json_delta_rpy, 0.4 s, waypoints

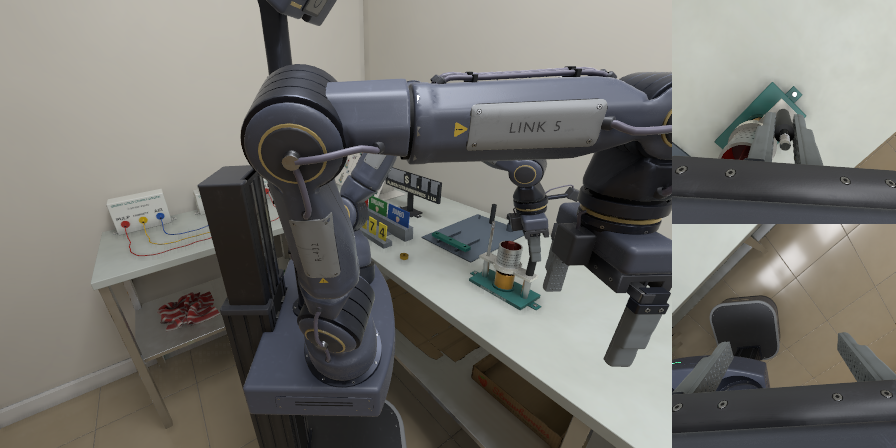R 365 -316 314, 0 0 -100, 0 -100 0, 110. L 538 85 147, 23 -7 -97, -27 -96 0, 17. Base. Camera 110 -622 588, -8 90 -43, 100 6 -6

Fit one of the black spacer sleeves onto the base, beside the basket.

{"right": {"position": {"x": -0.1, "y": -0.1, "z": 0.0}, "rotation": {"roll": 0.0, "pitch": -0.1, "yaw": 0.0}}, "left": {"position": {"x": -0.1, "y": 0.3, "z": -2.9}, "rotation": {"roll": 0.0, "pitch": 0.0, "yaw": -0.5}, "grip": 0.29}, "base": {"forward": 0.3, "left": 0.0, "turn_left": 0.0}}
